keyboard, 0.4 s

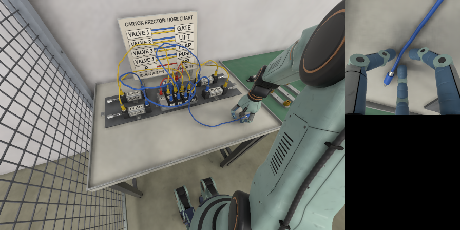R 355 535 390, 0 100 1, -30 -1 95, 26, tips 0 -21 146, 18 10 147, -18 10 147. Base. Head -17 53. Camera 553, 0 80 60, 100 0 0

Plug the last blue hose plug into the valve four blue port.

> r5 x1 thumb 0 1 0
